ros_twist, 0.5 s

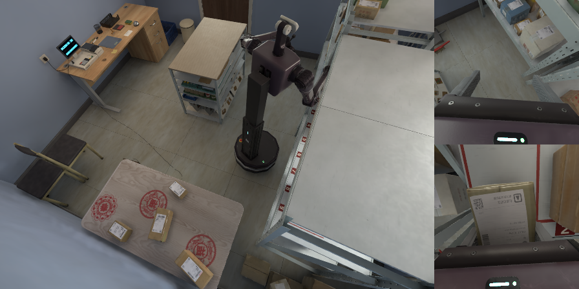R 549 -239 322, 5 -10 -99, -91 -42 -1, 78. L 585 232 378, 57 -8 -81, -14 -99 0, 101. Base. Camera -949 -717 1748, 25 42 -87, 77 -63 -8

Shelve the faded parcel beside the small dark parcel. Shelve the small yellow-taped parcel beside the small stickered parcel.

right_twist: {linear: {x: 0.039, y: -0.085, z: -0.031}, angular: {x: 0.00, y: 0.00, z: 0.00}}
right_gripper: {position: 0.069}
left_twist: {linear: {x: 0.000, y: 0.000, z: 0.000}, angular: {x: 0.00, y: 0.00, z: 0.00}}
left_gripper: {position: 0.101}
cmd_vel: {linear: {x: 0.000, y: 0.000}, angular: {z: 0.000}}
